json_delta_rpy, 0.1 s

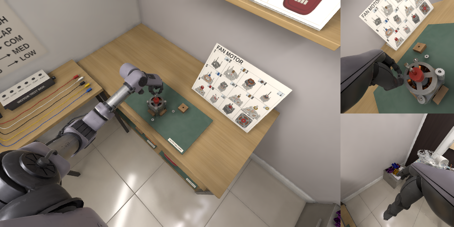R 402 -362 246, 31 13 -94, 38 -92 0, 96, tips 15 -12 123, 26 105 124, 5 106 125, -16 106 122, -40 102 103. L 521 445 102, 0 1 -100, -93 36 1, 3, tips 15 -33 125, 22 -60 126, 5 -43 74, -11 -40 66, -27 -37 60. Base. Head 43 63. Camera 206 43 833, 33 31 -89, 68 -73 0

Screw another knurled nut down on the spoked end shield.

{"left": {"rotation": {"roll": -0.5, "pitch": 0.1, "yaw": -10.3}, "grip": 0.02}}
